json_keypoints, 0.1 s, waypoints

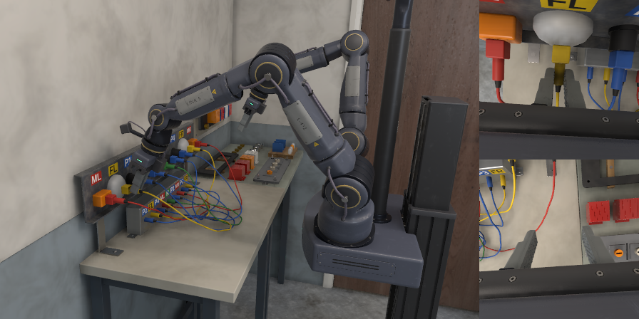R 468 -314 253, 41 0 -91, 0 -100 0, 60. L 620 240 174, 40 0 -91, 0 -100 0, 13. Base. Camera 80 1189 571, 24 -93 -28, -96 -26 3
{"right": {"points": [418.8, -313.8, 363.0, 467.8, -273.9, 253.5, 467.7, -353.4, 253.3]}, "left": {"points": [571.1, 240.4, 283.9, 619.7, 224.2, 174.1, 619.7, 256.8, 174.2]}, "base": [0.0, 0.0, 0.000]}

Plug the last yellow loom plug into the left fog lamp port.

{"right": {"points": [418.5, -313.5, 363.2, 467.5, -273.8, 253.7, 467.2, -353.4, 253.6]}, "left": {"points": [570.9, 239.7, 283.2, 620.1, 218.2, 173.7, 619.8, 261.8, 173.7]}, "base": [0.0, -0.3, 0.000]}
